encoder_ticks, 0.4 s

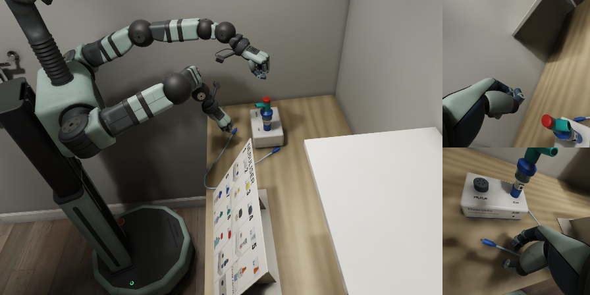R joints 104 4 61 85 70 6 60, 540 -41 883, 9 41 -91, 44 -83 -33, 28, tips 12 19 105, 20 59 105, 5 59 105, -8 34 55. L joints 115 -16 18 34 -19 -32 -15, 680 -129 1110, 17 -21 -96, -62 74 -27, 0, tips 29 -55 86, 17 -35 53, 4 -34 54, -8 -32 50. Torso joints 744. Base. Camera 264 -1007 1755, 18 69 -70, 93 -36 -12
3226,2096,2738,3012,2843,2112,2726,28,12,19,105,20,59,105,5,59,105,-8,34,55,3361,1862,2249,2437,1835,1684,1879,0,29,-55,86,17,-35,53,4,-34,54,-8,-32,50,744,0,0,2048

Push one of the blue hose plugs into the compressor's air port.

3198,1906,2608,2828,2852,2138,2529,28,12,19,105,20,60,105,5,59,105,-8,34,55,3360,1862,2250,2437,1835,1683,1879,0,29,-55,86,17,-35,53,4,-34,54,-8,-32,50,744,0,0,2048
